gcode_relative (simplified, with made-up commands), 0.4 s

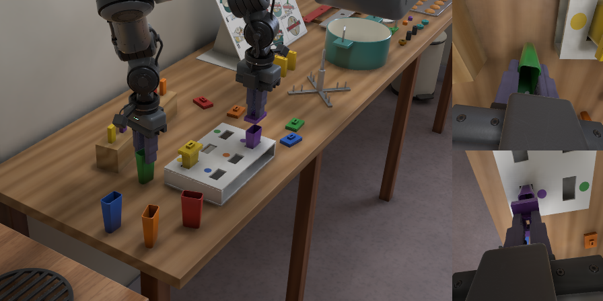R 252 -15 147, 0 0 -100, 100 -4 0, 12. L 427 200 75, 0 0 -100, -97 23 0, 25. Base. Camera -379 1350 969, 39 -75 -53, -88 -48 4

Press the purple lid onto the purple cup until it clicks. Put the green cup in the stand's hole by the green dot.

T1 G91 G1 X-0.9 Y-0.9 Z-20.1 A2.4 B-3.9 C-0.4 S0.0
T2 G91 G1 X0.0 Y0.0 Z0.0 A0.0 B0.0 C0.0 S22.9
